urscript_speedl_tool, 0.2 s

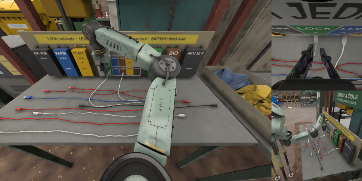R -191 313 534, 0 98 21, 100 0 0, 21. Base. Head 0 42. Camera 407, 0 67 74, 100 0 0

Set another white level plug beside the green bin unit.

speedl(in_tool([-0.111, 0.092, -0.075, -0.09, -0.03, 0.37]), a=5)
rq_move(211)
set_base([0.000, 0.000, 0.00])
set_head([0.00, 0.00])
